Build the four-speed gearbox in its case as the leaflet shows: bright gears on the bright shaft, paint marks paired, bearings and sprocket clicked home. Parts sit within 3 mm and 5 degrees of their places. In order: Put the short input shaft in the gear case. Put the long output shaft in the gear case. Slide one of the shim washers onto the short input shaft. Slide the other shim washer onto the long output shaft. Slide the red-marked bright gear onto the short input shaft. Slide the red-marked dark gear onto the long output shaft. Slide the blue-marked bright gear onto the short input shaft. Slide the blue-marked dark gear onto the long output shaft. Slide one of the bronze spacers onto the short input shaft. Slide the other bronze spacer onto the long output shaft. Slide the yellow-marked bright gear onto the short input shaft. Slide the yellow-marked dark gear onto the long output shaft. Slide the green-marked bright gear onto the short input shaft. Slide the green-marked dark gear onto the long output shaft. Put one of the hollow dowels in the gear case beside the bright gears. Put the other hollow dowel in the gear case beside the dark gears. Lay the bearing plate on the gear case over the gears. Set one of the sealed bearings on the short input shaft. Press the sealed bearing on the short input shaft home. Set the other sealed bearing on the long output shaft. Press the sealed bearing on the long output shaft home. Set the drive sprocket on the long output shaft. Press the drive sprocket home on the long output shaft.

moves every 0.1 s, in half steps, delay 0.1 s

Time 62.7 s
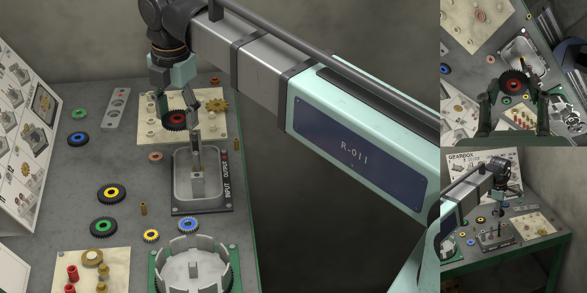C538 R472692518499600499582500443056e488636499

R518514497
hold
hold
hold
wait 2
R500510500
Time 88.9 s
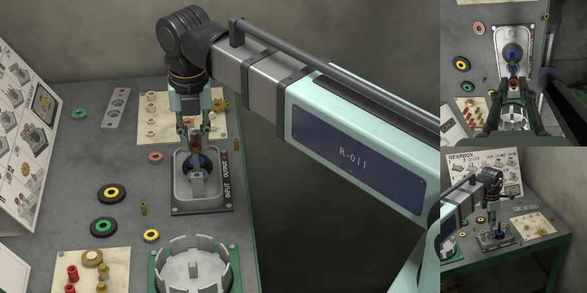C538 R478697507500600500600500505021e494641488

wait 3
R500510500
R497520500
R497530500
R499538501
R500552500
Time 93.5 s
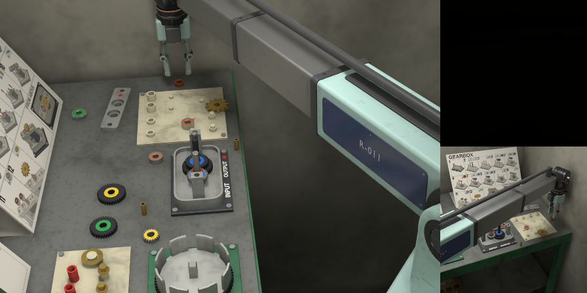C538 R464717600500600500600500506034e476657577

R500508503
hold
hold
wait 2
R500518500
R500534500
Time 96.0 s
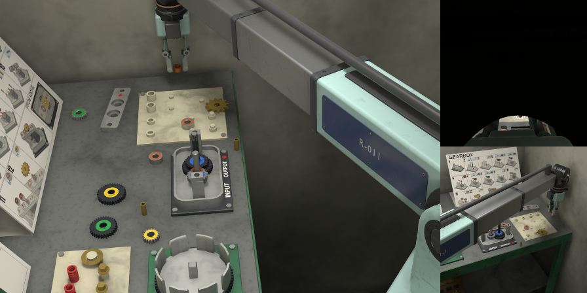C538 R464710596500600500600500505021e476654576

R515422396
R517436387
R520448378
R520458376
R519468373
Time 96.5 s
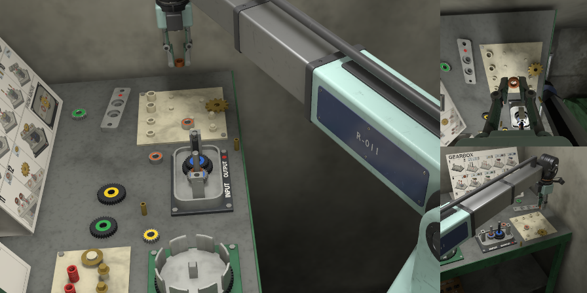C538 R468695574500600500600500505021e480639555

R521474371
R522482370
R521486368
R521492368
R521496368
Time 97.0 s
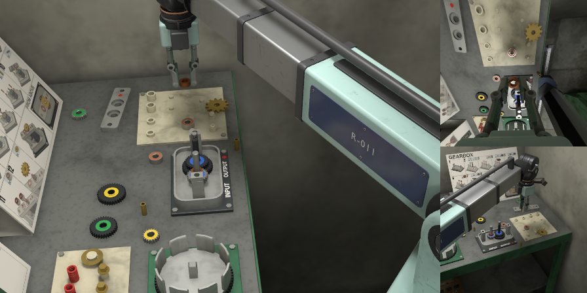C538 R472690546500600500600500505021e486634528

R519504370
R520512376
R517524397
R513530426
R506524457
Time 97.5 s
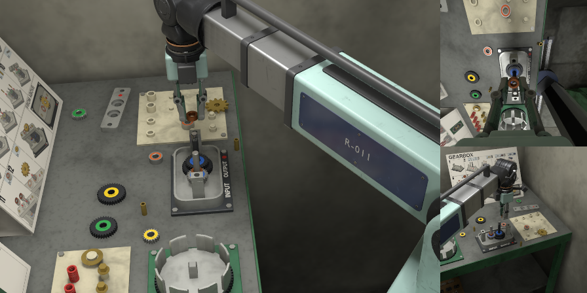C538 R476692521500600500600500505021e491636502

hold
hold
hold
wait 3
R500510500
R500518500
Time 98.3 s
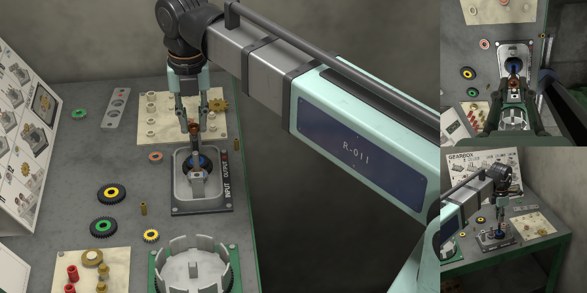C538 R477694517500600500600500506021e492638498

R500526500
R500530500
R500542500
R499556501
R499566501
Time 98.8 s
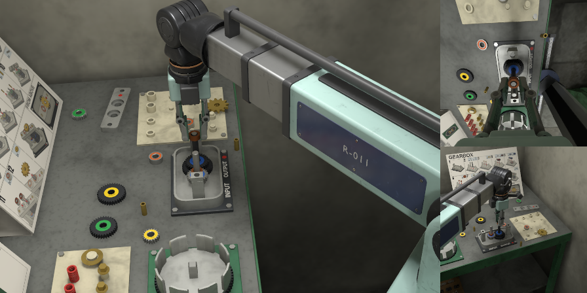C538 R477700517500600500600500506021e492643498

R500566500
R500554500
R500536500
R500520500
hold
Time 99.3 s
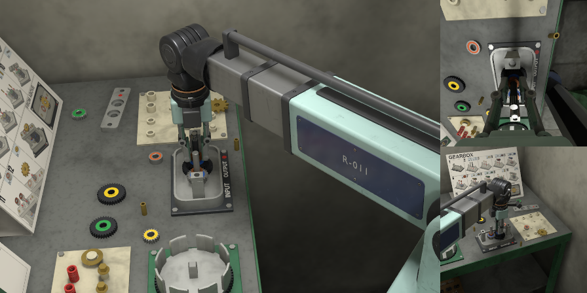C538 R477712517500600500600500506021e492653498

hold
R500502500500500500510
R500502500500500500508
hold
hold
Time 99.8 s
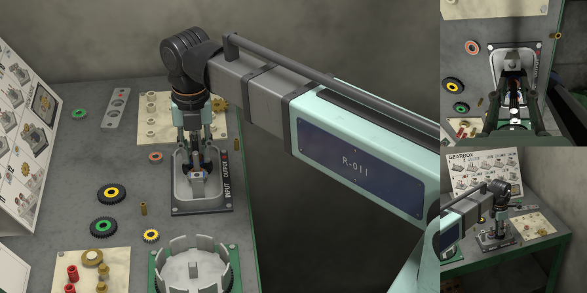C538 R477713517500600500600500506031e492654498

R500500500
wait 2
R500474500
R500444500
R500414500
R498400496500500500511
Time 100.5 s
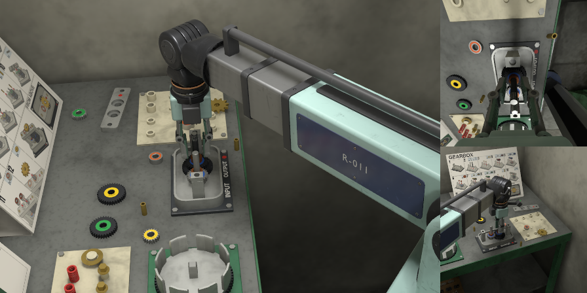C538 R477708517500600500600500506029e492651498

R490414481
R481436459
R463466427
R450488402
R442508387
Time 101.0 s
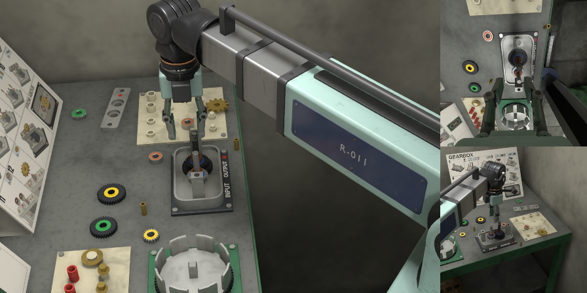C538 R473693509500600500600500505040e490637492

R441524383
R442544387
R447562394
R455582409
R463598427
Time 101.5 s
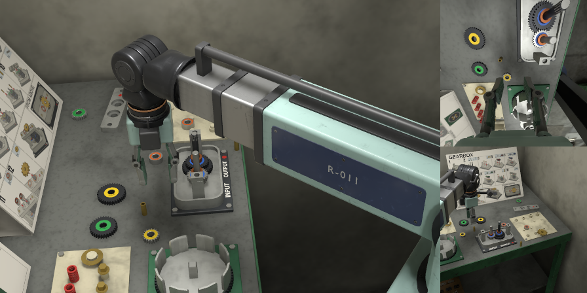C538 R462699488500600501600500505040e481642472

R476598452
R487586472
R495556488
hold
hold
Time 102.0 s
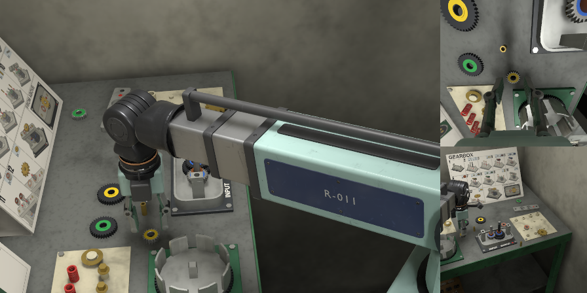C538 R457718477500600500600500505040e477657463

hold
R500500500
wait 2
R500510500
R500520500
R499528501
R499528501
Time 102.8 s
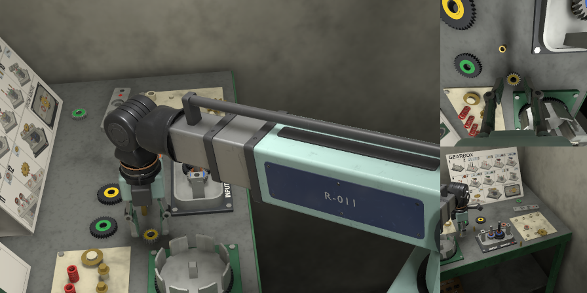C538 R457721477500600500600500506040e477659463

R500520500
hold
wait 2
R500500500500500500460
hold
hold
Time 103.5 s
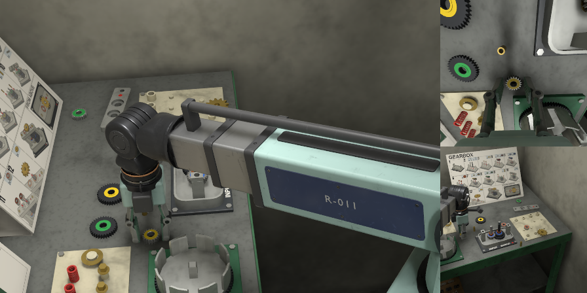C538 R457724477500600500600500506040e477663463

hold
hold
hold
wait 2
R500474500
R502444504
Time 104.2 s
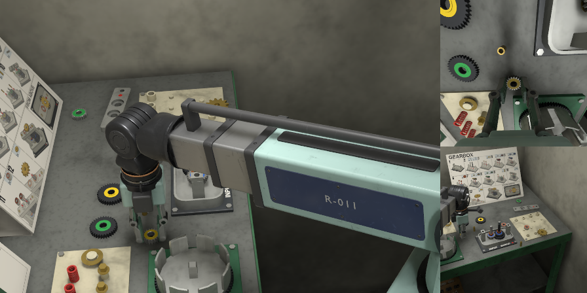C538 R457724477500600500600500506027e477663463

R506408511
R515390522
R529386539
R543394560
R557412580
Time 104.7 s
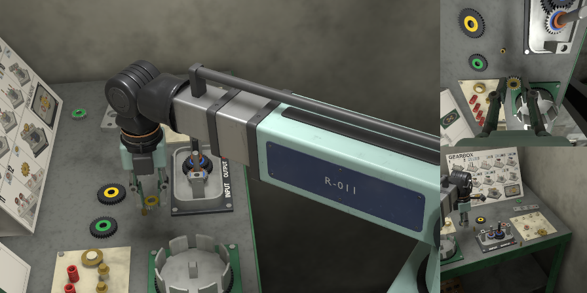C538 R459704482500600500600500506027e479648466

R566434594
R573462602
R571486601
R557512583
R542530558
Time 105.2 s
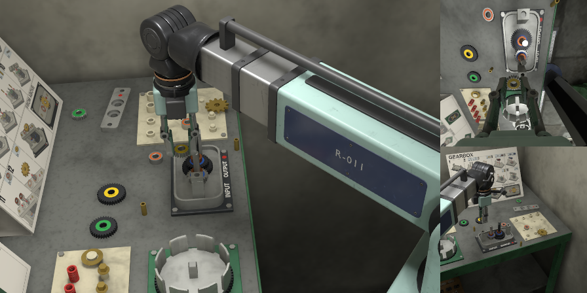C538 R473693501500600500600500506027e490637482

R523528531
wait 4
R500500500
hold
hold
R500510500
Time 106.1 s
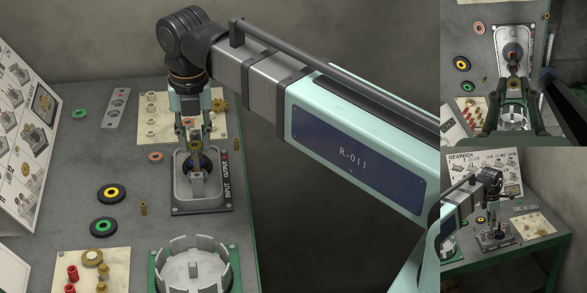C538 R477697507500600500600500506027e494641488

R499518501
R499526501
R500532500
R499544499
R499554499
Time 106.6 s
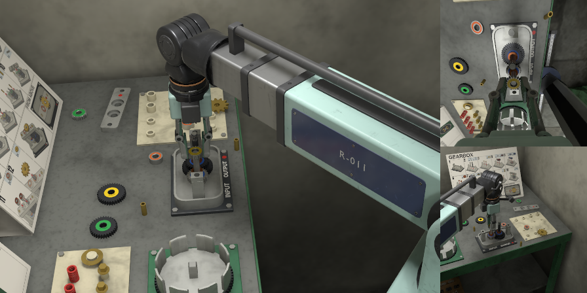C538 R477702507500600500600500506027e494644488

R500550500
R500538500
R500520500
hold
R500502500
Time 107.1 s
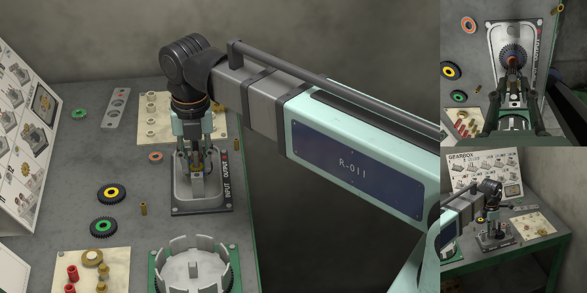C538 R477710507500600500600500506027e494651488

hold
hold
R500502500500500500510
R500502500500500500508
hold
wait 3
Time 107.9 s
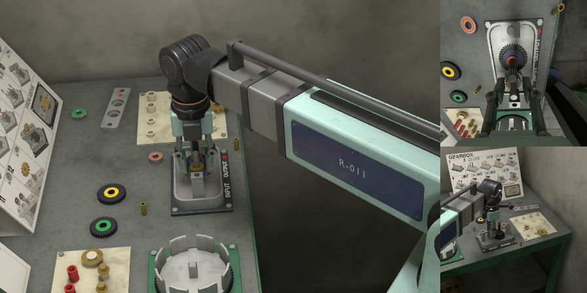C538 R477711507500600500600500506035e494652488

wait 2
R500472500
R500446500
R493426499
R479426500
R443440501
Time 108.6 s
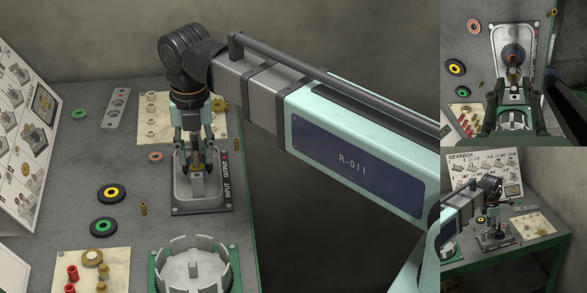C538 R477704507500600500600500505035e494646488

R409460500500500500529
R381488499
R368510498
R370534499
R377554500
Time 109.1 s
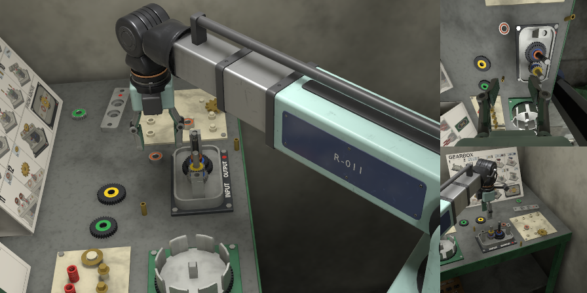C538 R459696507500600500600500506064e477640489

R394578499
R413596498
R442598499
R467588498
R487558499
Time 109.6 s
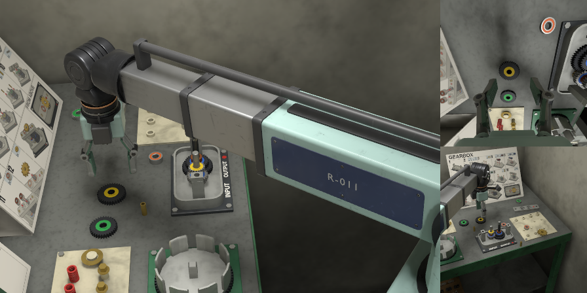C538 R437712507500600500600500506064e456653491

hold
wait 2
R500500500
hold
hold
R500520500
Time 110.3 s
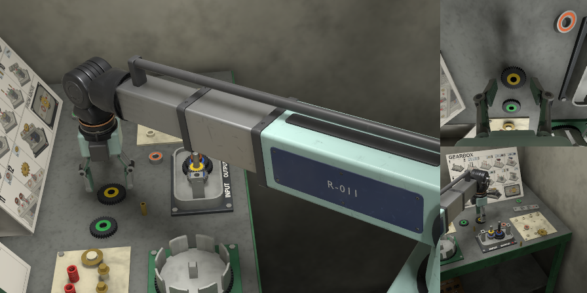C538 R435720506500600500600500505064e455660491

R500536500499500499500
R500536500
hold
hold
hold
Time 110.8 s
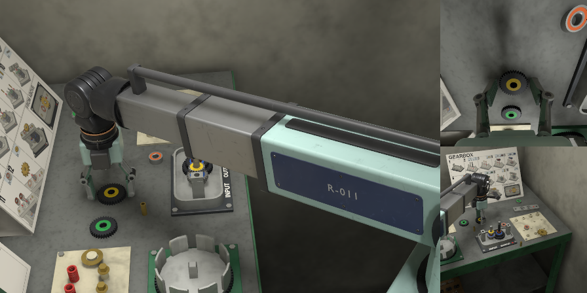C538 R435725506500600500600500506064e455664491

R500500500500500500460
R500500500500500500460
R500500500500500500460
hold
R500500500500500500460
R500500500500500500490
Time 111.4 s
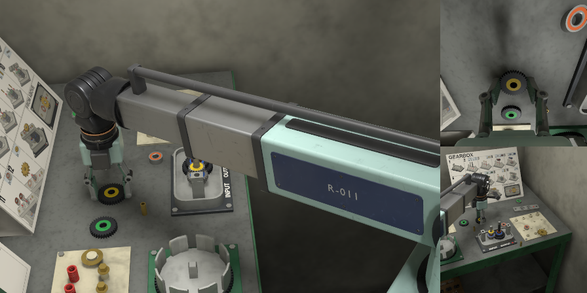C538 R435725506500600500600500506051e455664491

R500500500500500500490
R500500500500500500490
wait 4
R500476500
R501448501
R510412504
R522392506
R540384509
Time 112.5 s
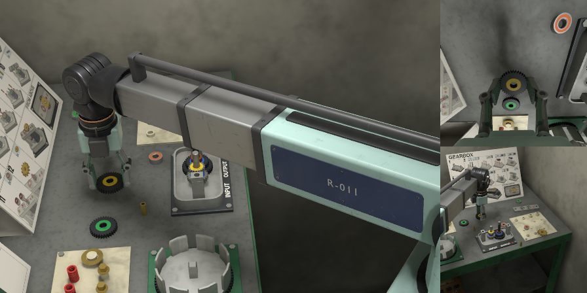C538 R436715507500600500600500506051e455658491

R557390514
R579404519
R594420524
R609440528
R616458529
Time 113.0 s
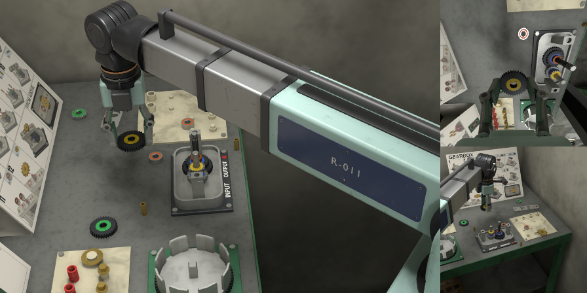C538 R451694510500600500600500506051e467639493

R621480530
R615496530
R594516524
R565530517
R533526508
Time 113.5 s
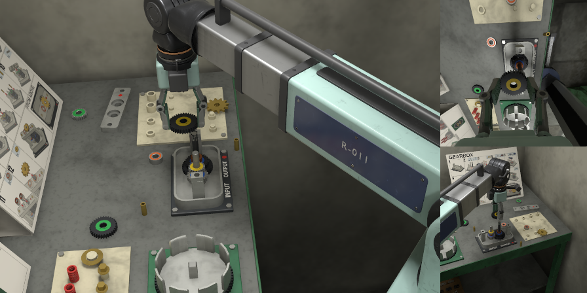C538 R472691516500600499600500506051e489636497

R513514503
R504504501
hold
R500500500
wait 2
R500508500
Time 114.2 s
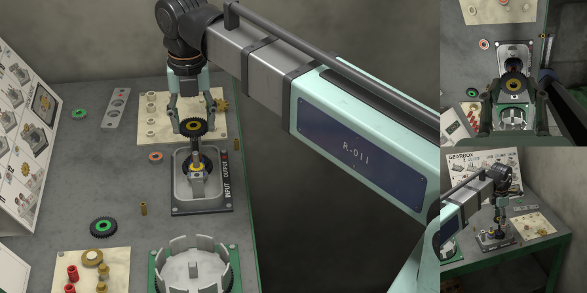C538 R477695517500600500600500506051e492638498

R500516500
R500522500
R500524500
R500534500
R500548500
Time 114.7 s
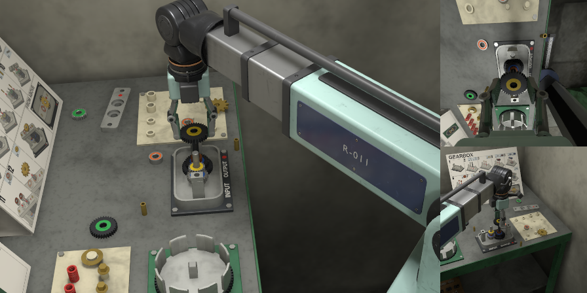C538 R477699517500600500600500506051e492641498

R500558500
R500558500
R501546499
R501532499
hold
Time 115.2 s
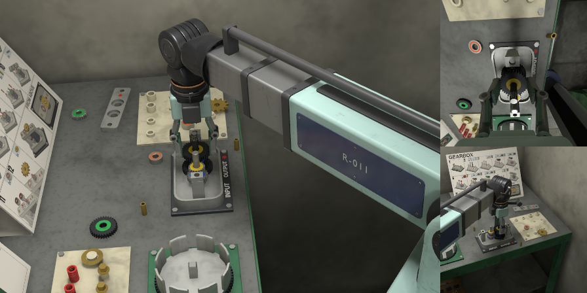C538 R477710517500600500600500506051e492650498

R500506500
hold
hold
R500502500500500500510
R500502500500500500508
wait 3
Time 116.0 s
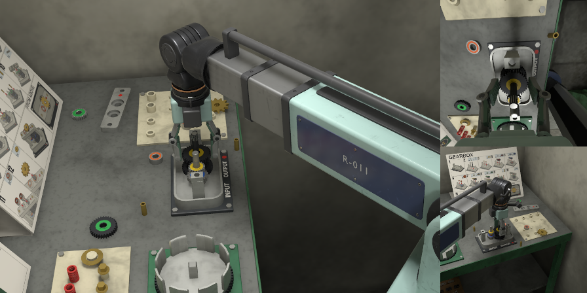C538 R477711517500600500600500506059e492652498

hold
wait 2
R496480504
R489462509
R468452527
R443458546
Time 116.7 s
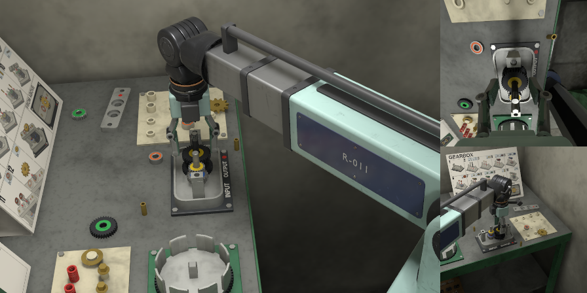C538 R476707518500600500600500505059e492650498

R420468566
R407478578
R403486582
R399492584500500500485
R399496584
